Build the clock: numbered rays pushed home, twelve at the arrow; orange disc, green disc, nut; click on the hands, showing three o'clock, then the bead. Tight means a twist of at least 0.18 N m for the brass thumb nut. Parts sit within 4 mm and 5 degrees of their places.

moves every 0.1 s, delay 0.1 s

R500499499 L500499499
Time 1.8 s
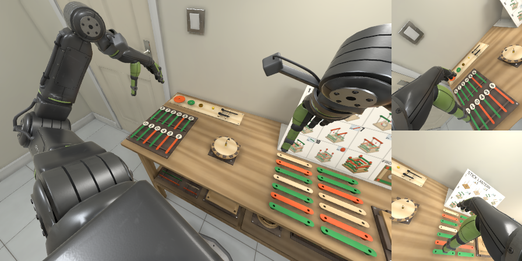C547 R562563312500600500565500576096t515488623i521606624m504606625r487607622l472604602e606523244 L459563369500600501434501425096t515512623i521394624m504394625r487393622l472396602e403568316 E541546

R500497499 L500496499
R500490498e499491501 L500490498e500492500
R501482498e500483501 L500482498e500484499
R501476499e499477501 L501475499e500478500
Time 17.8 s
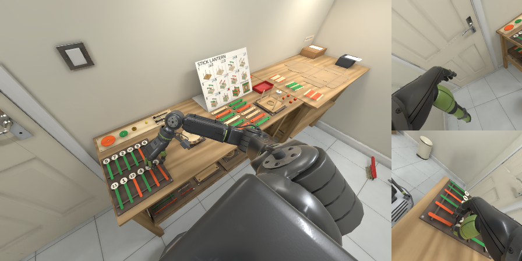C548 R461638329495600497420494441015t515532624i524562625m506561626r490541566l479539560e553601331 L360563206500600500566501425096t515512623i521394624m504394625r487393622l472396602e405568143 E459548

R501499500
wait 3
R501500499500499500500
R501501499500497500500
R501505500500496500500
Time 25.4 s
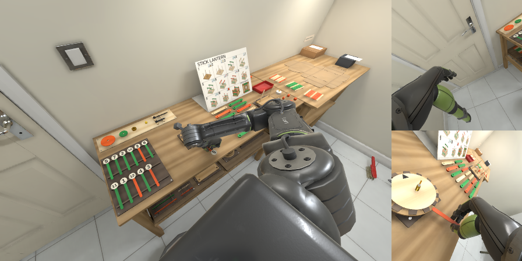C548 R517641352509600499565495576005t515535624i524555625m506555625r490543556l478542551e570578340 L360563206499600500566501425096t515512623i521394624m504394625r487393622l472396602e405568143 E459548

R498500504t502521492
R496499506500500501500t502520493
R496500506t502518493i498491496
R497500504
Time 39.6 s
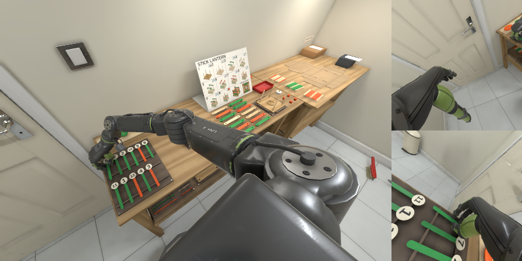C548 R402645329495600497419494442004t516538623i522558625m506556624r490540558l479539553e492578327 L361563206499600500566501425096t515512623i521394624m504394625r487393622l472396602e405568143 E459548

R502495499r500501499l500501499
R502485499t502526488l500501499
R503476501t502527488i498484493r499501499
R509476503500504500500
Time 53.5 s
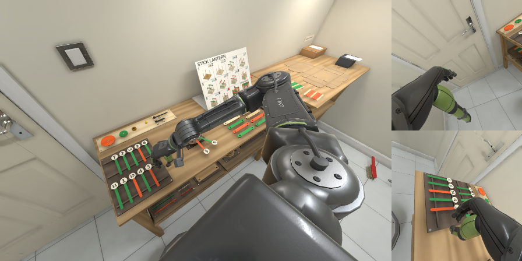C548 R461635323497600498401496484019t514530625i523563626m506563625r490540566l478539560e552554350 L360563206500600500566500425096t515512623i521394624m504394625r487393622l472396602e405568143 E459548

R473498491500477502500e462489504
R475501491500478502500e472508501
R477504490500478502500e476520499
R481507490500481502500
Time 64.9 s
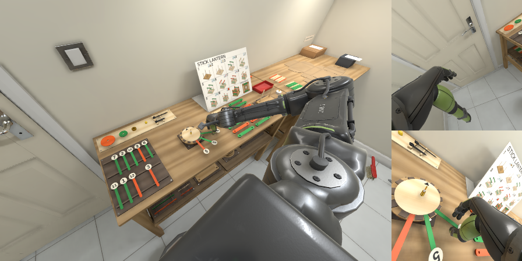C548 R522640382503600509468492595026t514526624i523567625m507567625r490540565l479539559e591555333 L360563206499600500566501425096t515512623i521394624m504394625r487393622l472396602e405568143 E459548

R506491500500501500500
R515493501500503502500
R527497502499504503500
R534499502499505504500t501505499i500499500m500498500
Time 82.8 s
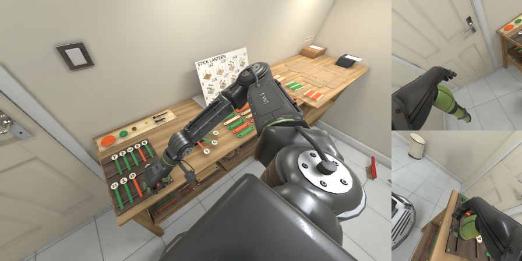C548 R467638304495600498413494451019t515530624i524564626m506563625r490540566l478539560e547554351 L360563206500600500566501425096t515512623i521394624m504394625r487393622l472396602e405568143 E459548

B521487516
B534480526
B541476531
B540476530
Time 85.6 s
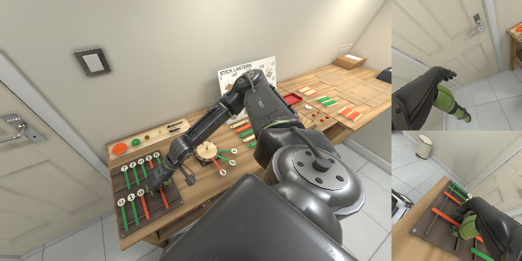C548 R467645303495600498413494450014t515531624i524558625m506560625r490540566l478539560e545559350 L360563206499600500566501425096t515512623i521394624m504394625r487393622l472396602e405568143 E459548

Rt500505500
Rt500506500
Rt500504499
Rt501512496i499495498m500496498r500500498l500500499
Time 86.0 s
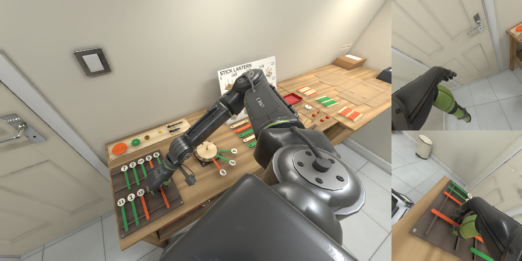C548 R467645303495600498413495450010t515532625i524556626m506556625r490540566l478539560e545559350 L360563206499600500566501425096t515512623i521394624m504394625r487393622l472396602e405568143 E459548

Rt502522492i498491496m499491496r500500497l501500497
Rt503525491i497487495m499489495
Rt503529488i497486494m499487493r500500497l501501497
Rt504530487i496484494m499486493r500500497l501500497
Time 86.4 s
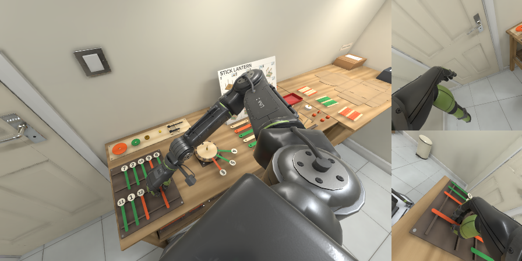C548 R467645303495600498413494450005t515535624i524553625m507554625r490540563l479540556e545559350 L360563206499600500566501425096t515512623i521394624m504394625r487393622l472396602e405568143 E459548

Rt503529488i496486494m499487493
Rt503526490i497488495m498489494r500500497l500500498
Rt502521492i498490496m498491496l500500498
Rt502515495i499493497m498494497r500501497l500500498
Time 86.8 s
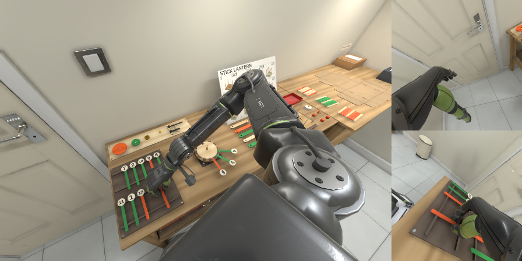C548 R467645303495600498413494450005t515535624i524553625m506554625r490540560l479540554e545559350 L360563206499600500566501425096t515512623i521394624m504394625r487393622l472396602e405568143 E459548

R502501501t501511497i498495498m500496498r500501497l500501498
R502498501t501509498i499496499m500497499
R502488501t501508498m499496498r500501498l500501499
R503477502500501500500i499495498l500501499
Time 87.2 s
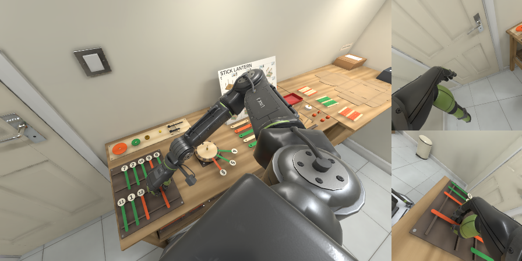C548 R467643303495600498413494451006t515534625i524555626m506555625r490541557l479541552e546558350 L360563206500600500566500425096t515512623i521394624m504394625r487393622l472396602e405568143 E459548

R507468505500504500500t501508498i499496498m500497498r499502499
R514465510500507500500t501507498m500497499r499501500
R525469520500512500500t501508498m500496499r500501501l500500501
R536477529501518499500t501511497i499494498m500495498
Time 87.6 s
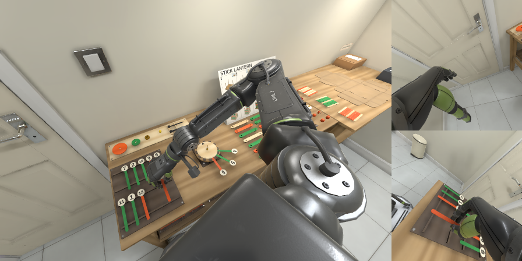C548 R473630309495600499408495461007t515534625i523555625m506555625r490542557l478541551e560550349 L361563206500600500566501425096t515512623i521394624m504394625r487393622l472396602e405568143 E459548

R544487537501523498500t501512496m500494497r500501500
R550494543501526498500l500500499
R552498544502527499500t501511497m499495498r500500499 L501499500
R552499545502527499500t501510497i499495498r500500499
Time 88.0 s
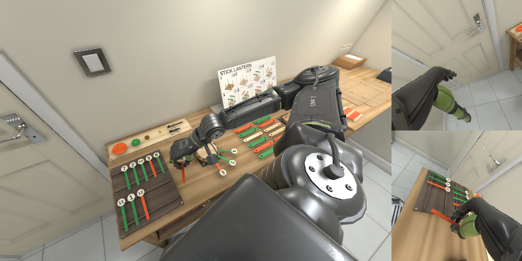C548 R493626327497600502400497498006t515534624i524554626m507555625r490543557l478541551e590552334 L360563206499600500566501425096t515512623i521394624m504394625r487393622l472396602e405568143 E459548

R552499545502527499500t501511497i499494498
R552500545503527498500
R552500546503528499500
R551501545502528500500e523507462
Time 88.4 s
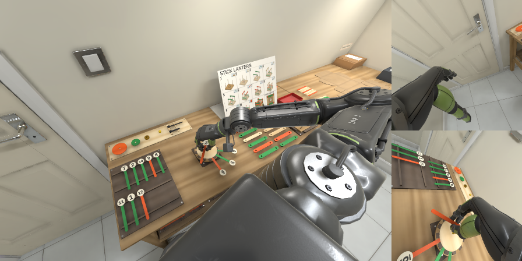C548 R519626350499600507410496543006t515534625i524554626m506555625r490543556l478541551e608554314 L360563206499600500566501425096t515512623i521394624m504394625r487393622l472396602e405568143 E459548

R549506544503526500500t501510497i499495498e514508472
R546512541503524500500t501509498i499496499m500496498e508508481
R538519533502520500500
R528522526502515500500t501508498
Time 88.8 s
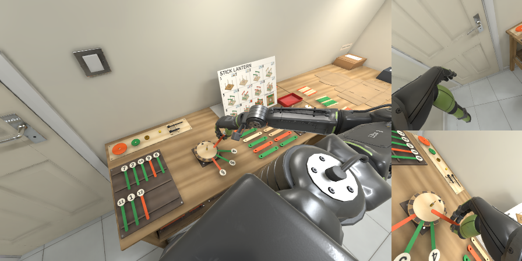C548 R537633366501600509430494571006t515534625i524554626m506555625r490543556l478541551e612558305 L360563206499600500566501425096t515512623i521394624m504394625r487393622l472396602e405568143 E459548

R516517515502509499500t501507498i499496498m500497498r500500501l501500501e498499505
R507509507501504499500t501506499i499497499m500498499r500499502e498495506
R502503502t501505499i499498499r500499503l501499502e499497503
Rr500499503l501499503
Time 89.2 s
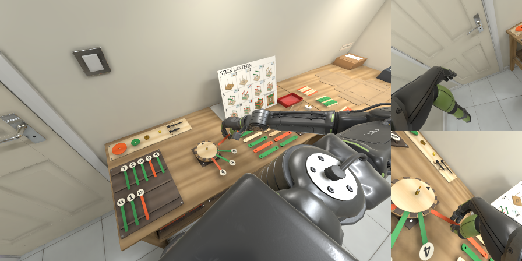C548 R541636369502599510434494575007t515533625i524554626m506555625r490542558l478541552e612557306 L360563206499600500566501425096t515512623i521394624m504394625r487393622l472396602e405568143 E459548

R500500500t501505499
Rt501504499m500498499r500499502l500500502
Ri500498499m500499499r500499502l500500502
Rt500503499r500499502
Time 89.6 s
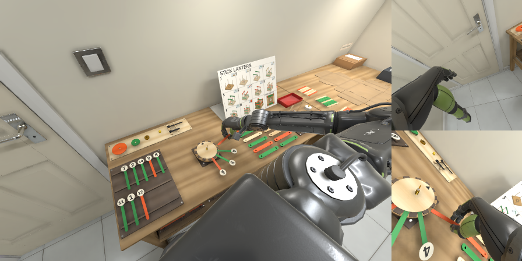C548 R541636369502599511434494575007t515533625i524555625m507555625r490541561l479540556e612557306 L360563206499600500566501425096t515512623i521394624m504394625r487393622l472396602e405568143 E459548

Ri500499500r500500502l500499502
Rt500506498i499497499m500497499
Rt501510497i499495498m499495498r500501499l500500499
Rt501512497i498494498r500500497l501501498
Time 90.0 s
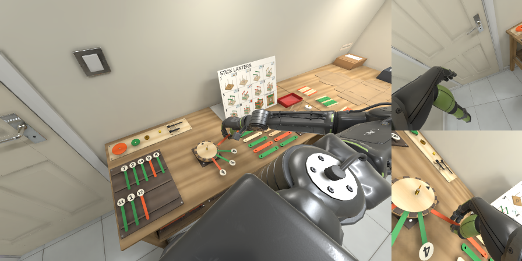C548 R541636369502599511434494575007t515533625i524554625m506555625r490541563l478539557e612557306 L360563206499600500566501425096t515512623i521394624m504394625r487393622l472396602e405568143 E459548

R499500501t502513496m499494497
Rt502515495i498493497m500494497r500500497l501501498
Rt501513496i499493497r500500497l500500498
R499499500t501512496l500500498
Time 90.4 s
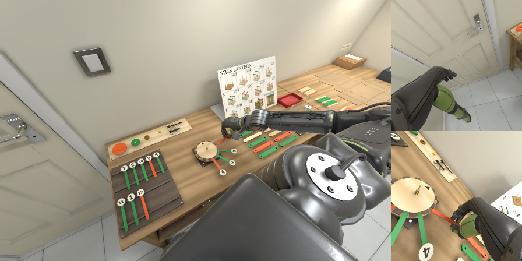C548 R540636370502599511434494575006t515534625i524554625m506555625r490541559l479541554e612557307 L360563206499600500566501425096t515512623i521394624m504394625r487393622l472396602e405568143 E459548

Rr499501498l500500498
hold
R500500500t501514496l500501499
R500502501500501500500t502515495m499493497r500501499l500501499
R500505501e498499504
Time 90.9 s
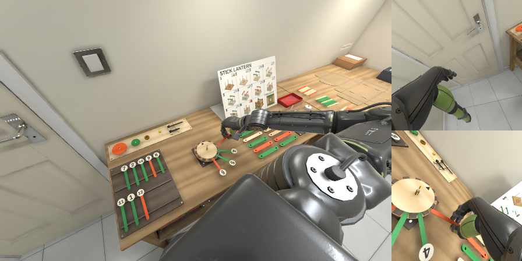C548 R540637370502599511434494575006t515534625i524554625m507555625r490542557l478541552e611557307 L360563206499600500566501425096t515512623i521394624m504394625r487393622l472396602e405568143 E459548

R499508501r500501499e497497507
R499509501500501500500e496498508
R499507501e496499507
R499504500e498498504
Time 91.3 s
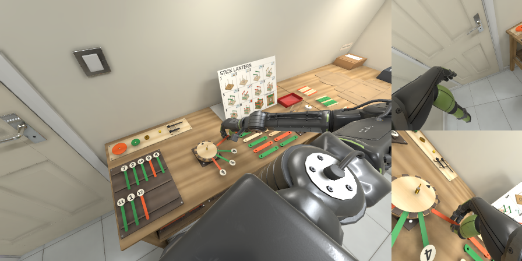C548 R540640370502599511435493576006t515534624i524554625m506555625r490543556l478542551e610556310 L360563206499600500566501425096t515512623i521394624m504394625r487393622l472396602e405568143 E459548

R498502499500500501500e498497504
R496500498
R493500496
R493499496499500501500
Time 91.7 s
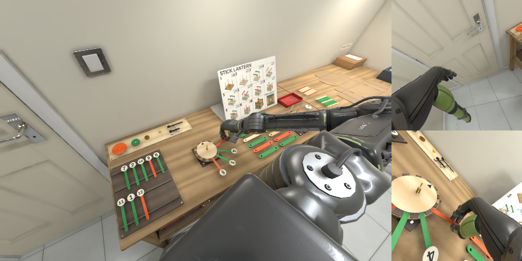C548 R538641369501599511435493576006t515534624i524554625m506555625r490543556l478542551e609555311 L360563206499600500566501425096t515512623i521394624m504394625r487393622l472396602e405568143 E459548

R496500497e498496504
R497500497
R497499498
hold
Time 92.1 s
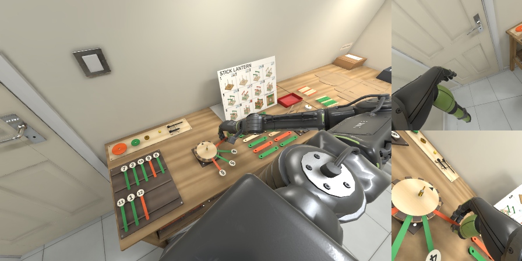C548 R537641369501599510435493576005t513534624i524554625m506555625r490543556l478542551e608555312 L360563206499600500566501425096t515512623i521394624m504394625r487393622l472396602e405568143 E459548

Rt504514496i498493498
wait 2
Rt502507498i499496498m500496498
Rt500501500i500500499m500501500
Rt500498500i500503500m500502500
Rt500496500i500505500m500504500
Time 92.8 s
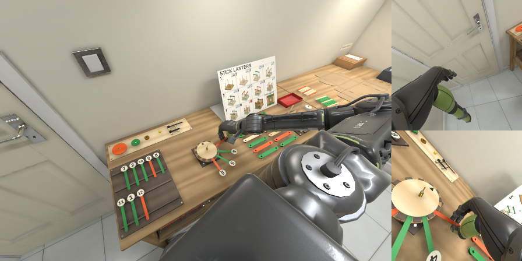C548 R537641368501600510435493576008t513533625i524555625m506556625r490543556l478542551e608555312 L360563206499600500566501425096t515512623i521394624m504394625r487393622l472396602e405568143 E459548

Rt501491499i500512500m500511500r500499502l500499501
Rr500497503l500500503
Rt501497500i500507500m500507500r500498506l500499503
Rt501501500r500499504l501498506
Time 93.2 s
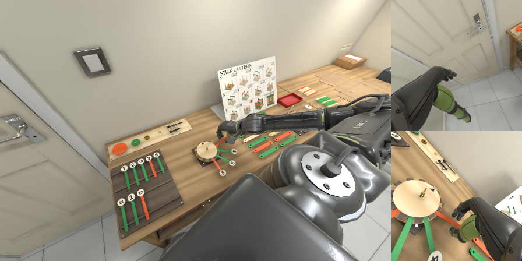C548 R537641368501600510435493576027t514525624i524566625m506567625r490540559l478541554e609555312 L360563206499600500566501425096t515512623i521394624m504394625r487393622l472396602e405568143 E459548

Rr500500503
R501500500t501501500r500500502l500500503
R502500500500499500500r500500502l500500502e499497502
Rr500500502e499496502
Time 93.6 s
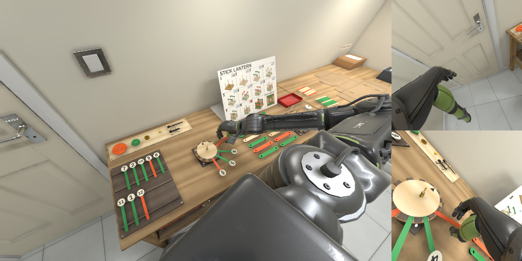C548 R537641368501600510435493575025t515527624i524567625m506567625r490540563l478539558e609554313 L360563206499600500566501425096t515512623i521394624m504394625r487393622l472396602e405568143 E459548

R501497499r500500502
R500493500r500500502
R502491501
R505490503500501500500r500500501
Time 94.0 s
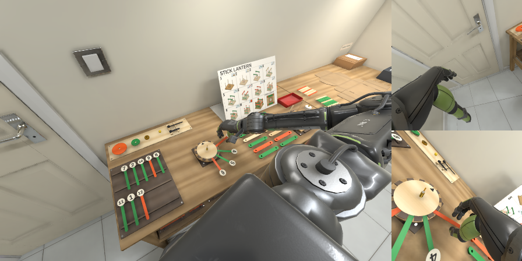C548 R538638368500600510435493575025t515527624i524567625m506567625r490540566l478539559e609553312 L360563206499600500566501425096t515512623i521394624m504394625r487393622l472396602e405568143 E459548

R513493507499503501500
R524497512498505502500
R531499516498505503500t500504500i499498500m500499500
R531499516498505503500t502518495i499492498m500492497r500500498l501500499
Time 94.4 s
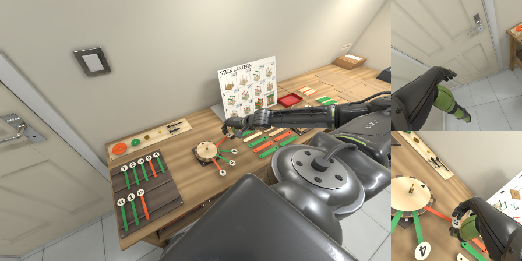C548 R546637373498600507439493579025t515527624i524566625m506567625r490540566l478539559e611549309 L360563206499600500566501425096t515512623i521394624m504394625r487393622l472396602e405568143 E459548

R524502512498504502500t501506498i499497499m500497499r500501500l501500500
R513508507t502519493i499490497m500490496r500500498l500500499
R504511503t500498501i500500501m500500501r500500501l500500501
R500509501t501512496i499494498m500494498r500500498l500500499
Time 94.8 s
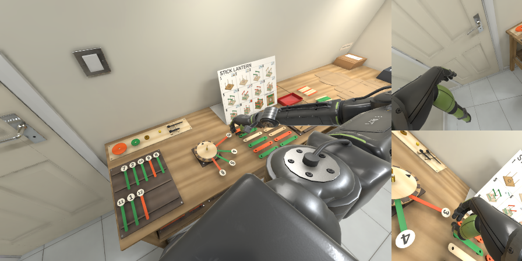C548 R553640376496600505442494581000t517544620i523558623m506558622r490540565l479539559e610547310 L360563206499600500566501425096t515512623i521394624m504394625r487393622l472396602e405568143 E459548

R500505500t499489504i501505502m500505503r500500501l500500501
Rt499488504r500500501
hold
hold
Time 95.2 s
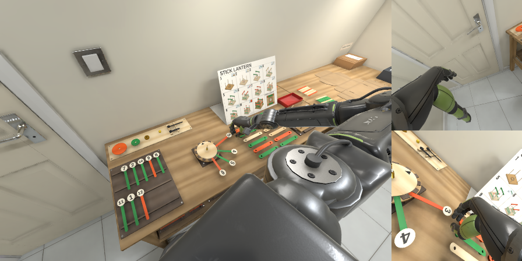C548 R553642376497600506442493581016t515532624i524562625m506563625r490540566l478539559e610548310 L360563206499600500566501425096t515512623i521394624m504394625r487393622l472396602e405568143 E459548

R499500500i500501500
hold
hold
hold
R498498500
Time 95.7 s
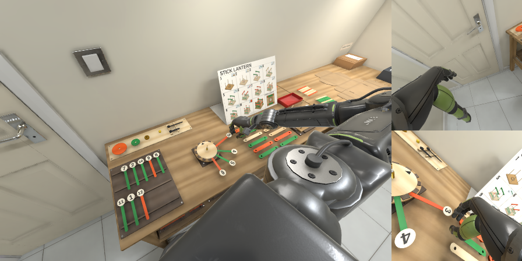C548 R553642376497600506442493581018t515530624i524563625m506563625r490540566l478539559e610548310 L360563206499600500566501425096t515512623i521394624m504394625r487393622l472396602e405568143 E459548

R496497500
R496497500
R496498500
R496499498
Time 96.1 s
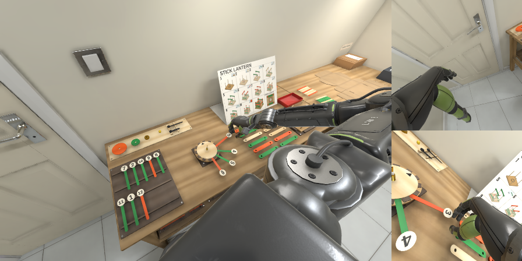C548 R551641376497600506442493581018t515530624i524563625m506563625r490540566l478539559e610549310 L360563206499600500566501425096t515512623i521394624m504394625r487393622l472396602e405568143 E459548

R496500497
R497499497
R497499497
R498500495500501500500
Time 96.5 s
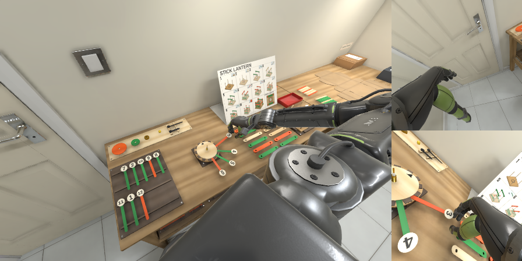C548 R551641375497600506442493581019t515530624i523563625m506563625r490540566l478539559e610549310 L360563206499600500566501425096t515512623i521394624m504394625r487393622l472396602e404568143 E459548

R499501494500502500500
R501501491500503501500i501500500
R502501489499504501500
R502501488499504500500i502500501
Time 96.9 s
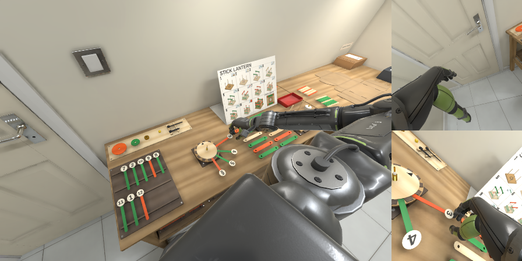C548 R553642373497600506447493585019t515530624i523564625m506563625r490540566l478539559e612551306 L360563206499600500566501425096t515512623i521394624m504394625r487393622l472396602e404568143 E459548

R501501489500504500500
R500501491500503501500i502499500
R498500493500502501500
hold
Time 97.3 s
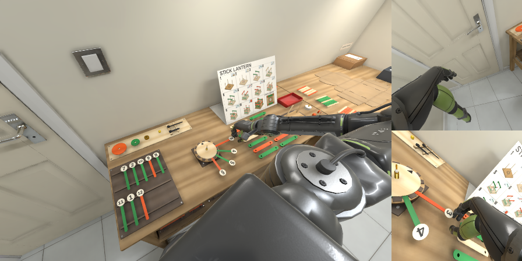C548 R555642370497600506452493587018t515530624i524562625m506563625r490540566l478539559e613553302 L360563206499600500566501425096t515512623i521394624m504394625r487393622l472396602e404568143 E459548

hold
R494499497
R492499496i501502500
R489498495
